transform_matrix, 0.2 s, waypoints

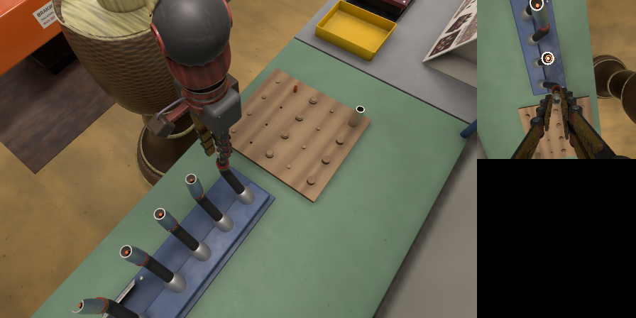R 514 -238 207, 0 0 -100, -98 19 0, 16. Camera 719 -423 711, -29 33 -90, 82 58 -5
matrix: -0.192 -0.981 0.000 0.514 -0.981 0.192 0.000 -0.238 0.000 0.000 -1.000 0.207; gripper: 0.016

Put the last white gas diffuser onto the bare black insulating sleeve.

matrix: -0.192 -0.981 -0.001 0.513 -0.981 0.192 0.000 -0.237 0.000 0.001 -1.000 0.202; gripper: 0.011
